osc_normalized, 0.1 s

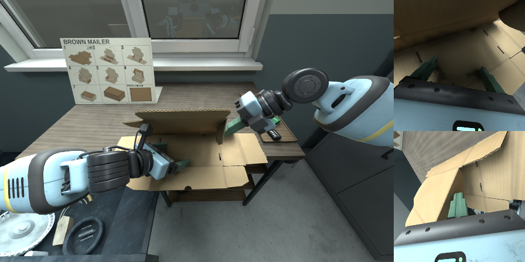R 521 -87 865, 3 70 -72, -6 -72 -70, 0. L 503 74 778, 62 -49 -61, -62 -78 0, 100. Base. Head 0 45. Camera 241 -1 1148, 71 0 -71, 0 -100 0

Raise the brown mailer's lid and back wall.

[0.091, -0.028, 0.071, 0.054, 0.026, 0.019, 0.99, 0.000, 0.000, 0.000, 0.000, 0.000, 0.000, -0.81, 0.000, 0.000, 0.000, 0.000, 0.000]
